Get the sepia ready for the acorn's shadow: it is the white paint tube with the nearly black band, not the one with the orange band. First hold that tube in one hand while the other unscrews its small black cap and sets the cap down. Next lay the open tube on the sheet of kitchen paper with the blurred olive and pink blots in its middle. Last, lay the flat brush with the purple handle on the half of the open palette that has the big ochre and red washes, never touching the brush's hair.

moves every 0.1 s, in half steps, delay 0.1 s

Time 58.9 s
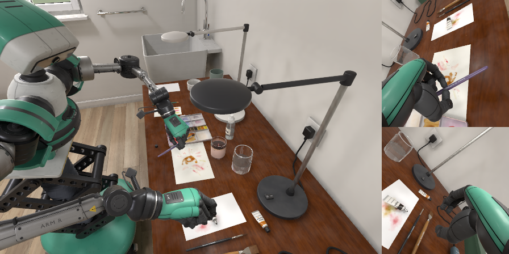C540 R503630311542590489585465538033t515523624i523570625m506571625r491540566l479539559e388579269 L481654398500600501431499572000t517463606i519445608m507455565r490458557l478459552e420604488

L531500570500550500500
L527508567500544500500
L524518562500536500500
L523522556500526500500
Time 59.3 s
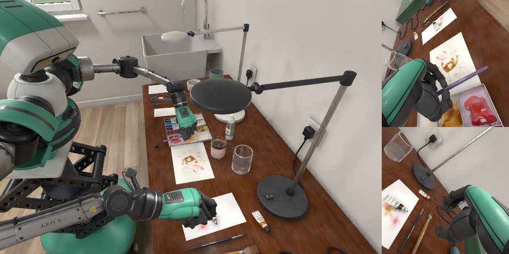C540 R503630311542590489585465538033t515523624i523570625m506571625r491540566l479539559e388579269 L489655415500600500464500593000t517463606i519445608m507455565r490458557l478459552e418606491

L521522548500518500500
L515518537500512500500
L510514527501508502500
L505508513i500504498r500499500
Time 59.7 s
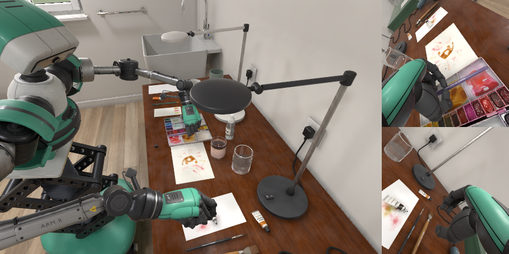C540 R503630311542590489586465538033t515523624i523570625m506571625r491540566l479539559e388579269 L493659424500600499476501597000t517463606i519445608m507455565r489458557l478459552e417609490

L502502504
L500498500502500499500
L500498500
L501502502
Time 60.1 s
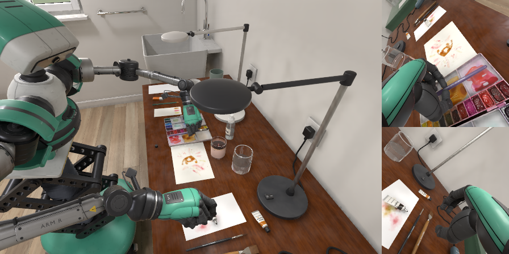C540 R503630311542590489586465538033t515523624i523570625m506571625r491540566l479539559e388579269 L493660425500600500477500597000t517463606i519445608m507455565r490458558l478459552e418609489

L500510500e498498501
L497516499e498500501
L498516501
L500516500
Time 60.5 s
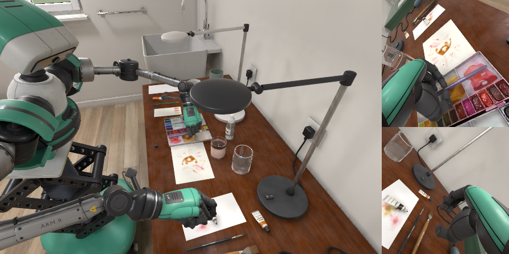C540 R503630311542590489586465538033t515523624i523570625m506571625r491540566l479539559e388579269 L493662425500600500477500597000t517463606i519445608m507455565r490457558l478459552e418609489

L500512500
L500510500
hold
hold
